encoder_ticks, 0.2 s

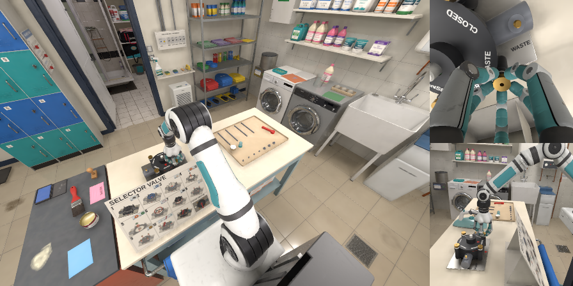R joints -2 43 90 -1 47 171, 655 17 103, 0 -1 -100, -98 -20 0, 25, tips 0 -20 146, 19 -6 145, 11 18 146, -12 17 146, -19 -5 146. Torso joints 767. Base. Head -33 44. Camera 11 142 856, 59 -39 -70, -55 -83 0
2027,2542,3069,2038,2579,3992,25,0,-20,146,19,-6,145,11,18,146,-12,17,146,-19,-5,146,767,0,0,2048,1667,2554

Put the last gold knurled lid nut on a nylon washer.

2027,2544,3067,2037,2579,3975,25,0,-21,145,20,-6,145,12,17,145,-11,16,146,-19,-5,145,766,0,0,2048,1667,2554
